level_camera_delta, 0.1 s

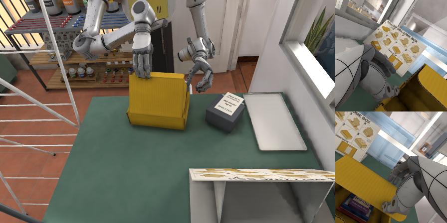R -113 484 647, 2 95 -31, -11 -31 -94, 53, tips 13 16 133, 25 85 135, 7 85 136, -12 85 131. L 68 558 638, -58 32 -75, -76 12 63, 31, tips 14 -25 134, 25 -72 135, 6 -72 135, -11 -75 131. Base. Camera 690, -5 75 66, 100 7 0

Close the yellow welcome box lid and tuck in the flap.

R502514506503500500501t500499501i500500500m500499500r500500500 L533485507500500500514t499505500i500493499m500491500r500493500
